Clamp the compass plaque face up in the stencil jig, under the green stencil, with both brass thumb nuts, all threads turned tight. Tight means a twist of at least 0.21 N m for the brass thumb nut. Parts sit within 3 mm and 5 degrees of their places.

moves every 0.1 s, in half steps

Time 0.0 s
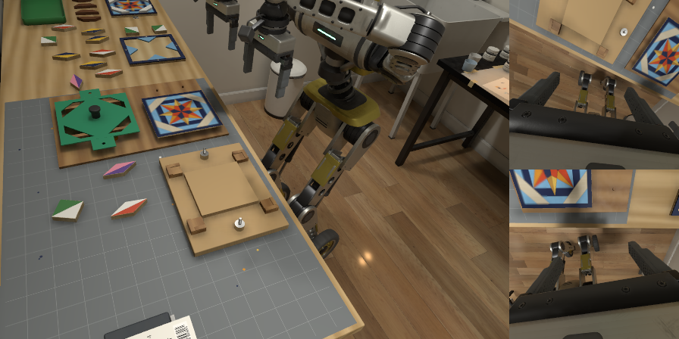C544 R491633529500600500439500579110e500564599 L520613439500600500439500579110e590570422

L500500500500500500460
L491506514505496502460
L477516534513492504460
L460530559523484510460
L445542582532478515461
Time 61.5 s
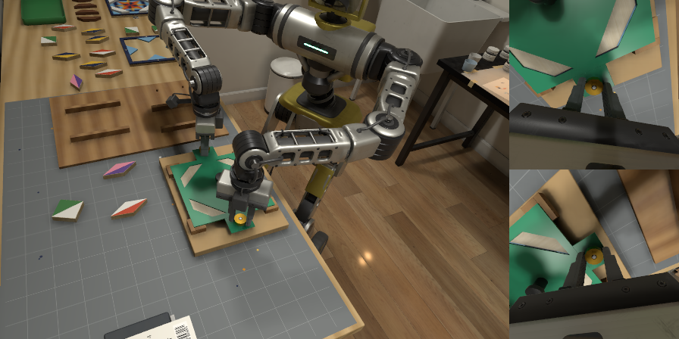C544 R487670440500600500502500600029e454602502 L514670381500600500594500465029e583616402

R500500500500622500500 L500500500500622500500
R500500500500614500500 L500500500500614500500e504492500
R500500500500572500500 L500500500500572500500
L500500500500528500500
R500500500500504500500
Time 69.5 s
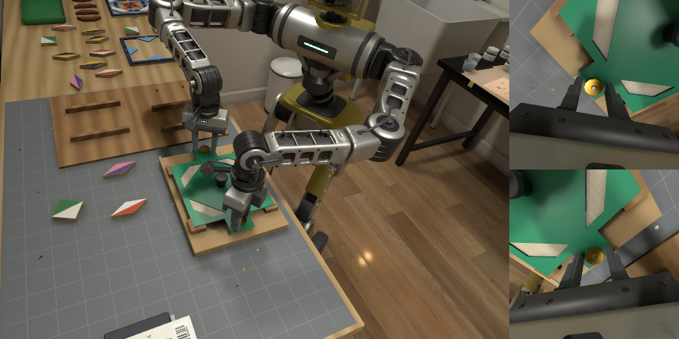C544 R487671440500600499400500498038e454604503 L514671382500600500533500594038e583616402

R500498500502378499500 L500498500500380500500
R500500500500378500500 L500498500502380499500
R500502500500380500500e500502500 L500500500502380499500
R500500500500380500500 L500500500500380500500
R500498500500378500500 L500500500500378500500e500500500
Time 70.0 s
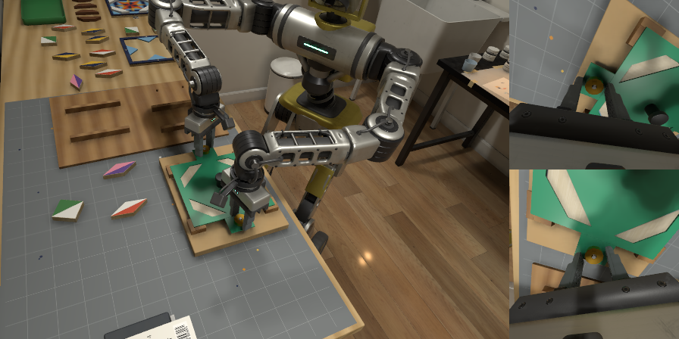C544 R487671440500600500458500409038e454605503 L514670381500600500430500572038e583617402

R500500500500378500500 L500500500500378500500
R500500500500378500500e500500500 L498500501500380500500
R500500500500378500500 L500502500500380500500
R500498500500378500500 L500500500500380500500
R500500500500378500500e500500500 L500498500500380500500e500500500
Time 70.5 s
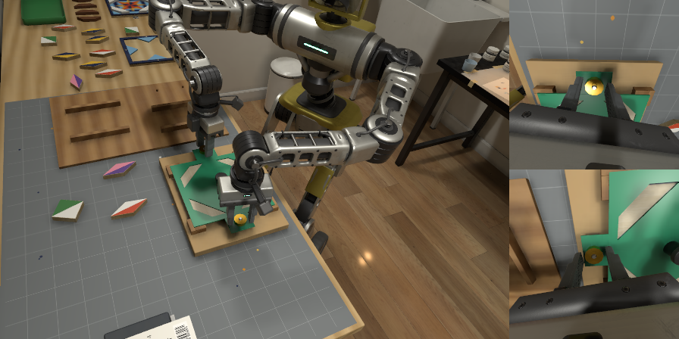C544 R487670440500600500564500423038e453606503 L514670381500600500405500469038e583618402

R500500500500380500500 L500500500500380500500
R500500500500388500500 L500500500500388500500
R500500500500428500500 L500500500500428500500
L500500500
R500500500500496500500
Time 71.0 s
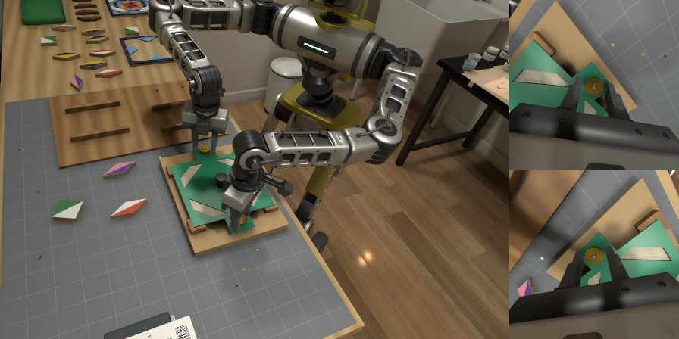C544 R487670440500600500599500489038e453606503 L514670381500600500453500412038e582619402

hold
hold
R500500500500550500484e500492500 L500500500500550500484e499492498
R500500500500600500500 L500500500500598500500
R500500500498620501500 L500498500500618500500
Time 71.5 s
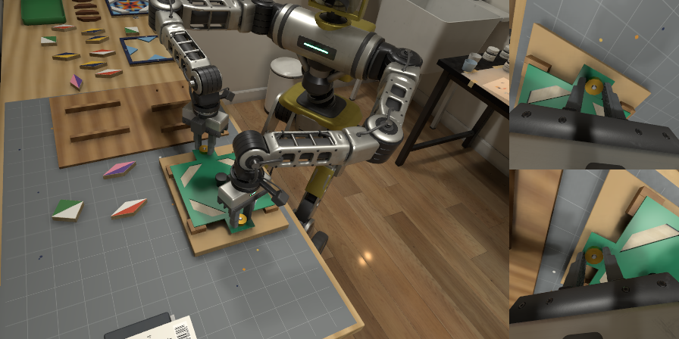C544 R487670440500600500590500456029e453606503 L514671381500600500425500433029e583618402

R500500500498622501500e499496503 L500500500500620500500
R500502500500622500492 L500500500500622500492
R500504500500622500500 L500502500500620500500e502490499
R500506500500622500500 L500504500500620500500
R500508500500622500500e500496500 L500506500500620500500
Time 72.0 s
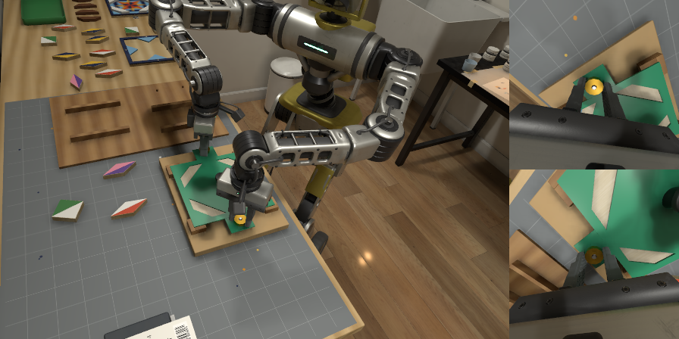C544 R487670440499600500487500401029e454605503 L514671381500600500412500547029e583617402

R500508500500622500500e500498500 L500506500500622500500
R500508500500622500500e500500500 L500506500500622500500
R500508500500622500500e500500500 L500506500500620500500
R500508500500622500500e500500500 L500506500500620500500
R500506500500622500500e500500500 L500506500500622500500
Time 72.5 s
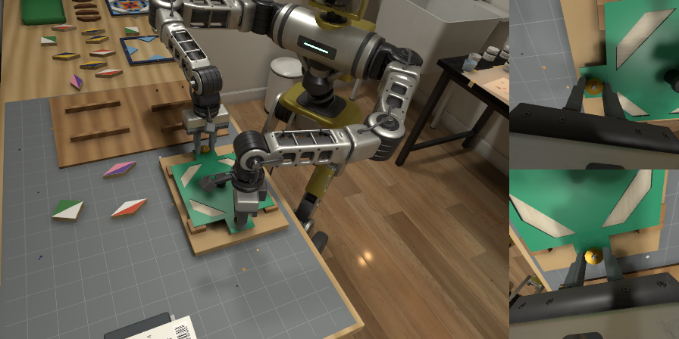C544 R487671440499600500405499469029e454604502 L514671381499600500503500600029e583616402

R500506500500622500500 L500506500499622498500
R500504500500622500500e500498500 L500504500499622498500
R500504500500622500500 L500504500500622500500
R500504500500624500500e499494503 L500504500500622500500
R500504500500624500490 L500504500500622500490
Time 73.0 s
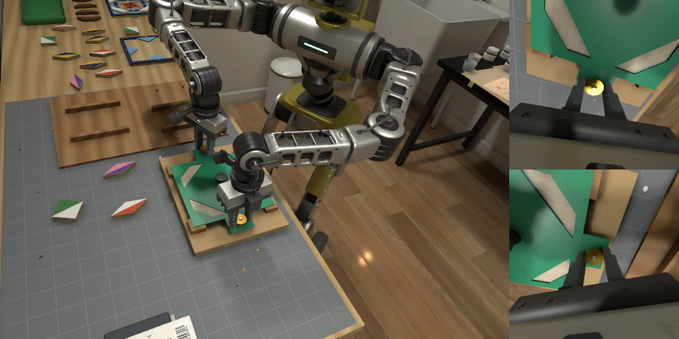C544 R487671440500600500430500572029e454604502 L514671381500600500591500541030e583616402

R500502500500624500490e502492499 L500502500500624500490
R500502500500622500500 L500502500500624500500e500496500
R500502500500624500500 L500502500498622501500
R500500500500624500490 L500500500498624501490
R500500500500624500500 L500500500500624500490e504496500
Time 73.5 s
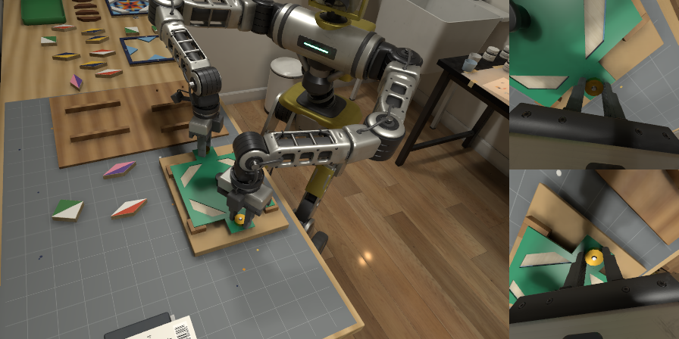C544 R487671440500600500534500594029e454602502 L514671381500600500577500436029e583616402

R500500500500614500500 L500500500500614500500
R500500500500574500490e502492499 L500500500500574500490
R500500500500530500490 L500500500500530500490
L500500500500506500490
hold
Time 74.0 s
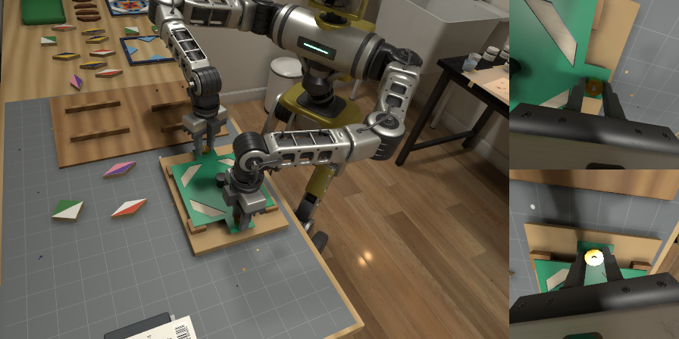C544 R487671440500600500571500570028e454601502 L514671381500600500543500410029e583616402

hold
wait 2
R499500498500500500520 L500500500500500500519
hold
R500500500
hold
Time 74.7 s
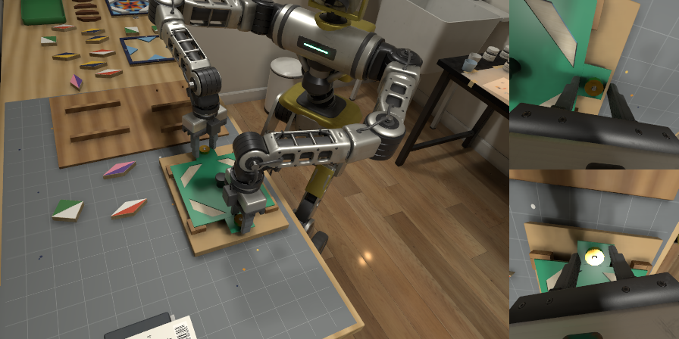C544 R487671440500600500571500570048e454601502 L514671381500600500543500410048e583616402

R500488500 L500488500
R500464500 L500466500
R500438500 L500438500
R501418502 L501418502
R501420502 L500418500
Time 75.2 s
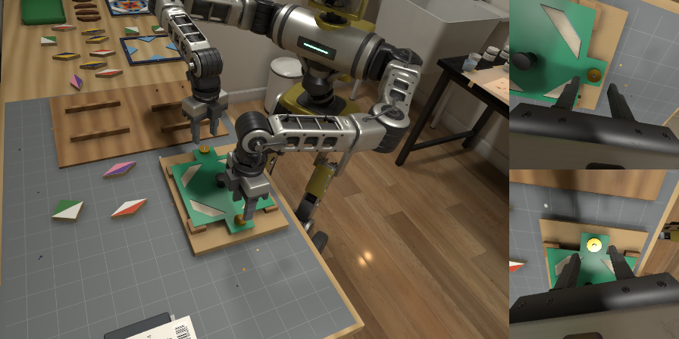C544 R487657440500600500571500570048e454597504 L514657382500600500543500410048e583610402

R500438500 L500436500e493462504
R499462498 L500462500
R500484500
L500498500
hold
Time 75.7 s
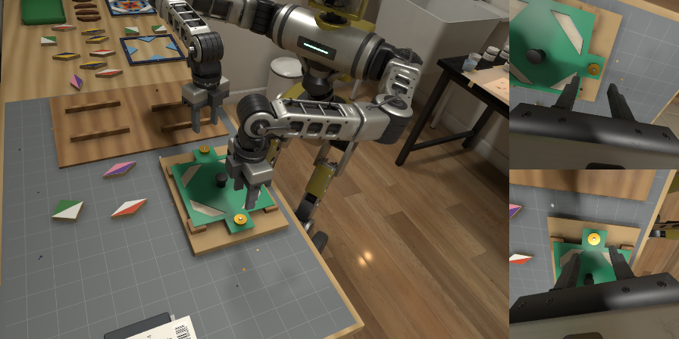C544 R487650440500600500571500570048e455593504 L514650381500600500543500410048e582605402

hold
hold
hold
hold
hold
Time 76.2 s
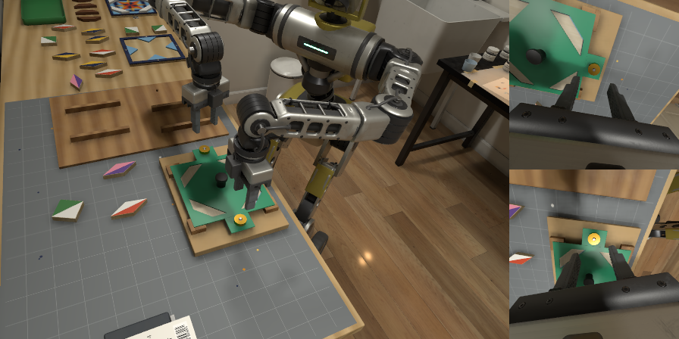C544 R487650440500600500571500570048e455593504 L514650381500600500543500410048e582605402

done
